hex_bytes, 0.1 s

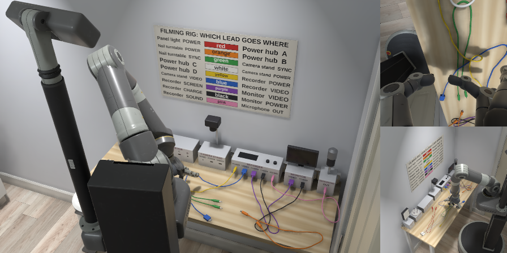R -139 1235 1229, 9 100 -2, 60 -4 80, 27, tips 0 -31 157, 30 124 157, 0 20 160, -30 121 160. Base. Camera 1312, -3 59 81, 100 6 0

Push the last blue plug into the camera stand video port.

73284186E80B80086CDC88008187FE800800800800800800800800800800800800
